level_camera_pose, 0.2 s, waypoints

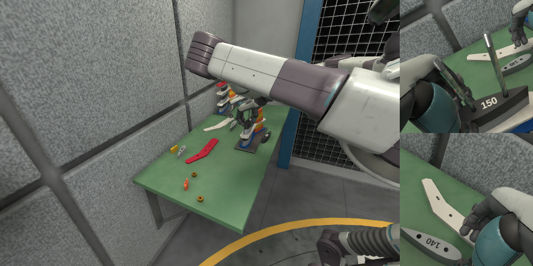R 217 550 1206, -5 99 -11, -89 0 46, 41, tips 21 28 154, 34 89 155, 9 89 155. L 238 480 938, 6 99 11, 87 0 -50, 24, tips 22 -33 153, 34 -79 155, 9 -77 154. Base. Camera 1422, -4 49 87, 100 8 0
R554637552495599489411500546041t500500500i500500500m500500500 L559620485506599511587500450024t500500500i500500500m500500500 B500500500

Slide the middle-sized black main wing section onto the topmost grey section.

R554638552495599489411500546041 L559620485506599511587500450026i500499500m500498500
